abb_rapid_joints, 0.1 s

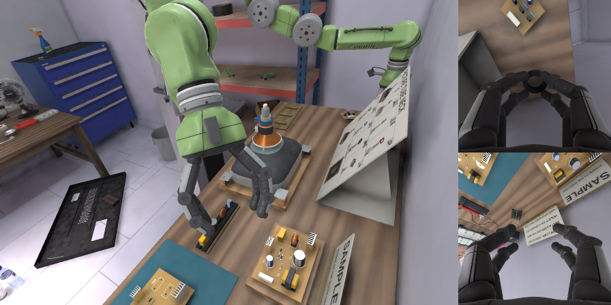R joints 36 -7 45 93 43 -124 -47, 485 -492 289, 43 -31 -85, 59 81 0, 60, tips 18 -38 147, 18 38 147, -18 38 147, -18 -38 147. L joints 17 18 35 37 35 -108 -85, 572 349 77, 0 -1 -100, 21 98 0, 18, tips 19 16 146, 18 -18 146, -18 -17 146, -18 19 147. Torso joints 776. Base. Camera 642 -648 557, -55 59 -59, 79 60 -13
T_ROB_R: MoveAbsJ [36.2,-6.8,45.3,93.4,43.1,-123.5,-47.0], vmax, fine, tool0;
T_ROB_R: g_MoveTo 59.6;
T_ROB_R: Set_thumb [18.4,-37.8,147.1];
T_ROB_R: Set_index [18.4,37.8,146.7];
T_ROB_R: Set_middle [-18.4,37.9,146.7];
T_ROB_R: Set_ring [-18.4,-37.9,146.7];
T_ROB_L: MoveAbsJ [17.4,18.1,34.5,36.7,35.1,-108.3,-84.9], vmax, fine, tool0;
T_ROB_L: g_MoveTo 17.8;
T_ROB_L: Set_thumb [19.4,16.0,145.8];
T_ROB_L: Set_index [18.4,-17.8,146.2];
T_ROB_L: Set_middle [-18.4,-17.1,146.0];
T_ROB_L: Set_ring [-18.4,18.9,146.5];
Set_torso [775.8];
Set_base [0.0,0.0,0.0];

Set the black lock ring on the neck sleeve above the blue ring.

T_ROB_R: MoveAbsJ [36.1,-6.7,45.2,93.3,43.0,-123.5,-47.0], vmax, fine, tool0;
T_ROB_R: g_MoveTo 59.3;
T_ROB_R: Set_index [18.4,37.5,147.1];
T_ROB_R: Set_middle [-18.4,37.6,146.6];
T_ROB_R: Set_ring [-18.4,-37.6,146.6];
T_ROB_L: MoveAbsJ [19.1,15.2,38.2,38.4,37.1,-112.2,-84.6], vmax, fine, tool0;
T_ROB_L: g_MoveTo 3.1;
T_ROB_L: Set_thumb [18.6,2.9,140.5];
T_ROB_L: Set_index [18.4,3.7,137.2];
T_ROB_L: Set_middle [-18.4,3.3,137.1];
T_ROB_L: Set_ring [-18.4,-3.3,137.3];
Set_base [0.0,-0.1,0.0];
